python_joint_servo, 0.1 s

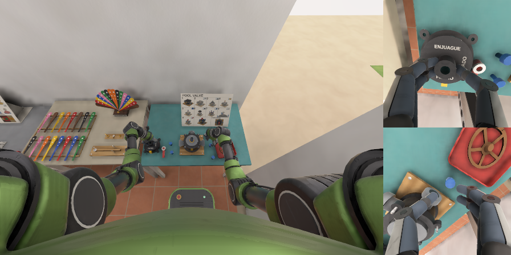R joints -5 3 77 30 -54 128, 513 -143 877, -4 -3 -100, -71 -71 4, 36, tips 0 -27 145, 12 26 147, -12 26 146. L joints 21 15 60 35 -90 64, 507 319 866, 0 3 -100, 1 -100 -3, 30, tips 0 23 145, 12 -24 147, -12 -24 146. Torso joints 830. Base. Head 0 60. Camera 101 1 1819, 50 0 -87, 0 -100 0
right.servo_j([-0.085, 0.058, 1.340, 0.516, -0.935, 2.230])
right.gripper.move(0.036)
right.move_thumb(0.000, -0.027, 0.145)
right.move_index(0.012, 0.026, 0.147)
right.move_middle(-0.012, 0.026, 0.146)
left.servo_j([0.365, 0.260, 1.043, 0.619, -1.570, 1.123])
left.gripper.move(0.030)
left.move_thumb(0.000, 0.023, 0.145)
left.move_index(0.012, -0.024, 0.147)
left.move_middle(-0.012, -0.024, 0.146)
torso.move(0.830)
base.move(0.000, 0.000, 0.000)
head.move(-0.001, 1.048)

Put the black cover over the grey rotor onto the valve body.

right.servo_j([-0.093, 0.039, 1.297, 0.360, -0.746, 2.552])
right.move_thumb(0.000, -0.027, 0.146)
right.move_index(0.012, 0.027, 0.147)
left.servo_j([0.270, 0.185, 1.279, 0.643, -1.646, 1.294])
left.gripper.move(0.015)
left.move_thumb(0.000, 0.003, 0.137)
left.move_index(0.012, -0.005, 0.140)
left.move_middle(-0.012, -0.008, 0.141)
head.move(-0.004, 1.049)
